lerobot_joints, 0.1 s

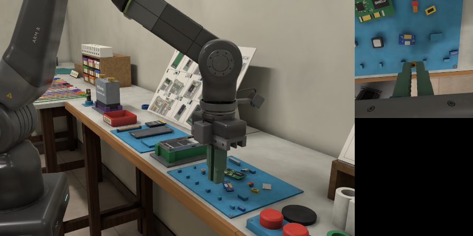R joints 13 34 89 0 57 -36, 505 -174 44, 0 0 -100, 39 -92 0, 8. Torso joints 345. Camera 340 -779 333, 14 95 -27, 99 -14 0
{"j1.pos": 13.3, "j2.pos": 33.9, "j3.pos": 89.4, "j4.pos": -0.2, "j5.pos": 56.6, "j6.pos": -36.4, "grip.pos": 7, "t1.pos": 345.4}

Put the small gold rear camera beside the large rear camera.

{"j1.pos": 6.9, "j2.pos": 31.7, "j3.pos": 90.7, "j4.pos": -0.2, "j5.pos": 57.4, "j6.pos": -30.0, "grip.pos": 6, "t1.pos": 345.4}
